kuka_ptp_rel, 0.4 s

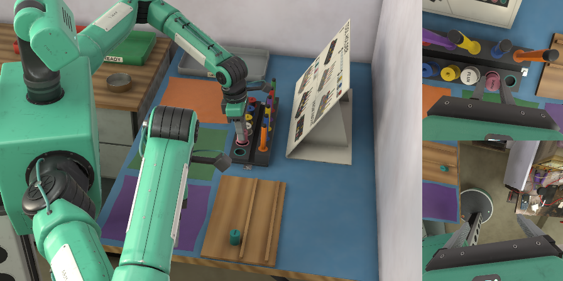R joints 116 77 -69 138 -45 115 -107, 277 -325 334, -8 0 -100, -1 -100 0, 110. L joints 99 57 -112 113 83 -67 37, 558 280 58, 16 -7 -98, -35 -94 0, 31. Torso joints 558. Base. Camera 209 -1170 1158, 14 78 -60, 99 -17 0

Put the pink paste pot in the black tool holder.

L: PTP_REL {A1 -0.30, A2 -0.12, A3 -0.04, A4 -0.19, A5 -0.21, A6 0.23, A7 0.00}
L: GRIP(28.3)
